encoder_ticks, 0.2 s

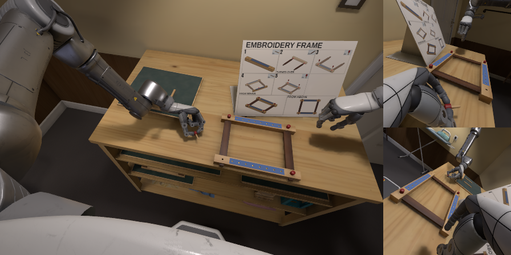R joints 52 73 -59 93 122 -64 -72, 592 -365 109, 0 4 -100, 0 100 4, 17, tips 15 28 134, 17 74 135, 7 47 80, -11 43 71. L joints 84 48 -136 100 46 31 75, 507 89 28, -55 -45 -71, -63 78 0, 1, tips 18 -38 122, 19 -63 124, 7 -48 73, -11 -45 64. Torso joints 743. Base. Head 13 55. Camera 127 15 630, 55 13 -82, 23 -97 0
2644,2884,1382,3101,3441,1315,1228,17,15,28,134,17,74,135,7,47,80,-11,43,71,3002,2590,503,3191,2573,2401,2901,1,18,-38,122,19,-63,124,7,-48,73,-11,-45,64,743,0,0,2048,2197,2674

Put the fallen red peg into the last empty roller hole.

2643,2883,1381,3101,3440,1317,1227,17,15,27,134,17,73,135,7,47,80,-11,43,71,3004,2604,515,3201,2552,2390,2918,0,18,-41,121,20,-60,123,7,-48,73,-11,-45,64,745,0,0,2048,2197,2674
